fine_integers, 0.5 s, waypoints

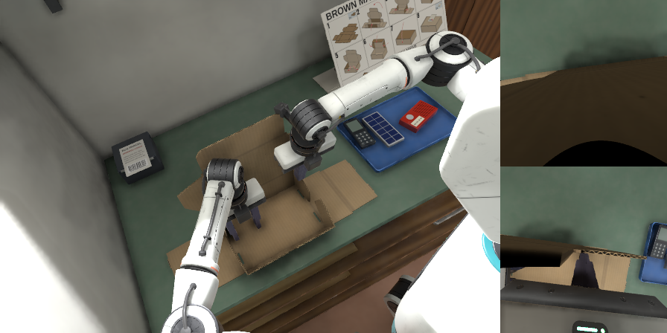R 491 -15 89, 19 -5 -98, -28 -96 0, 0. L 514 168 16, -1 0 -100, -26 -96 0, 54. Base. Camera 145 326 833, 50 -30 -81, -67 -72 -15
49106,-1522,8899,30692,-4455,3116,0,51366,16802,1625,-31109,4177,179,5358,0,0,0

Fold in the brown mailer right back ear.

49254,-1684,8219,30625,-4438,3210,5,49641,17313,5000,-31403,-1176,43,5357,1,3,1
